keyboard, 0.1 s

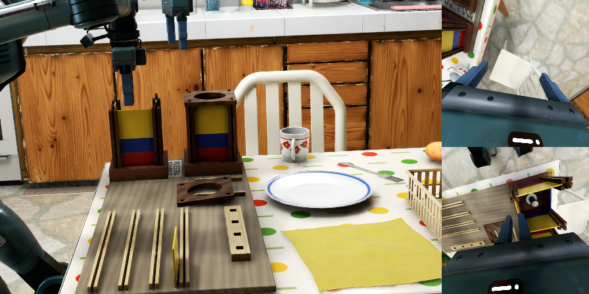R -217 331 1499, 1 100 0, -5 0 100, 13. L -125 253 1837, 1 100 0, -31 0 95, 110. Base. Camera 532, -1 29 96, 100 3 0

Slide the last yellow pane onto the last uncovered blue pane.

R> d5 s20 e4
